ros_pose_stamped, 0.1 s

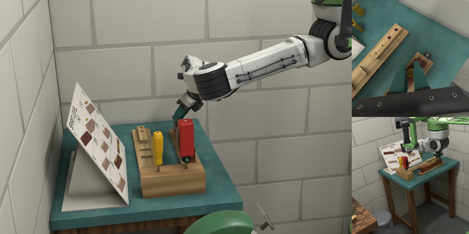R 634 -470 892, 34 -49 -81, -82 -57 0, 19. Base. Camera 1261 1165 1549, -33 -88 -35, -93 36 -3
pose: {position: {x: 0.6339, y: -0.4704, z: 0.8925}, orientation: {x: 0.841, y: -0.442, z: 0.275, w: 0.144}}
gripper: {position: 0.0185}
base: {forward: 0.0000, left: 0.0000, turn_left: 0.000}

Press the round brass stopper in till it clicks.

pose: {position: {x: 0.6341, y: -0.4704, z: 0.8848}, orientation: {x: 0.842, y: -0.442, z: 0.274, w: 0.144}}
gripper: {position: 0.0066}
base: {forward: 0.0002, left: 0.0000, turn_left: 0.000}
